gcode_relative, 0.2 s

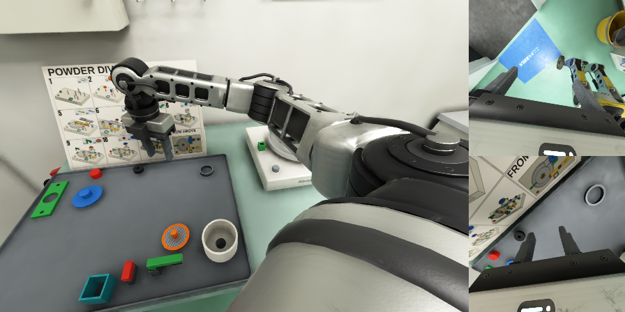R 513 -203 81, -1 0 -100, -89 -45 0, 47. L 215 440 197, 0 0 -100, 0 -100 0, 110. Base. Head -47 42. Camera 97 -61 420, 51 -55 -67, -73 -68 0

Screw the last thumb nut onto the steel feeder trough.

T1 G91 G1 X14.2 Y13.2 Z-3.8 A-0.4 B-0.2 C7.8 S47.3
